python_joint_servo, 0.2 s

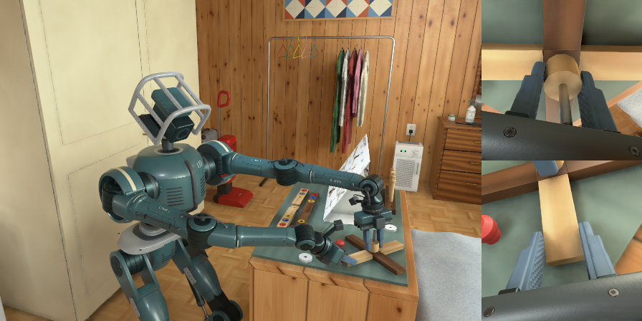R joints 79 -13 -83 33 -76 35 -35, 638 215 872, 35 75 -56, 91 -42 1, 35. L joints 94 11 -104 8 -77 84 142, 683 308 894, 13 3 -99, 57 81 10, 34. Torso joints 296. Base. Camera 1059 -789 1544, -62 72 -31, 76 65 -1
right.servo_j([1.375, -0.222, -1.454, 0.581, -1.320, 0.606, -0.614])
right.gripper.move(0.035)
left.servo_j([1.638, 0.190, -1.819, 0.145, -1.351, 1.473, 2.475])
left.gripper.move(0.034)
torso.move(0.296)
base.move(0.000, 0.000, 0.000)

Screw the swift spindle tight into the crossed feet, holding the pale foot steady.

right.servo_j([1.378, -0.228, -1.460, 0.571, -1.323, 0.608, -0.606])
right.gripper.move(0.000)
left.servo_j([1.632, 0.177, -1.828, 0.137, -1.368, 1.462, 2.012])
left.gripper.move(0.001)
